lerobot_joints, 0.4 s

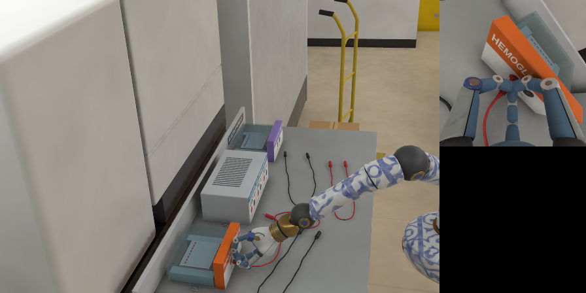R joints -54 52 -33 80 33 4 80, 715 356 52, 78 20 -59, 32 -94 11, 0, tips 0 -7 130, 4 3 130, -7 3 131. Torso joints 509. Base. Camera 326 1571 1109, 28 -84 -47, -96 -28 -7
{"j1.pos": -53.8, "j2.pos": 52.3, "j3.pos": -33.1, "j4.pos": 79.6, "j5.pos": 32.8, "j6.pos": 3.7, "j7.pos": 80.0, "grip.pos": 0, "thumb_x.pos": 0.0, "thumb_y.pos": -6.9, "thumb_z.pos": 130.5, "index_x.pos": 3.9, "index_y.pos": 2.7, "index_z.pos": 130.4, "middle_x.pos": -6.8, "middle_y.pos": 3.1, "middle_z.pos": 130.6, "t1.pos": 509.0, "forward.pos": 0.0, "left.pos": 0.0, "turn_left.pos": 0.0}

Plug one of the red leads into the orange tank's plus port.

{"j1.pos": -53.8, "j2.pos": 52.8, "j3.pos": -33.3, "j4.pos": 78.8, "j5.pos": 32.9, "j6.pos": 4.1, "j7.pos": 80.2, "grip.pos": 2, "thumb_x.pos": 0.0, "thumb_y.pos": 2.3, "thumb_z.pos": 124.1, "index_x.pos": -10.1, "index_y.pos": -4.3, "index_z.pos": 119.1, "middle_x.pos": 6.5, "middle_y.pos": -5.1, "middle_z.pos": 119.2, "t1.pos": 509.0, "forward.pos": 0.1, "left.pos": 0.0, "turn_left.pos": 0.0}
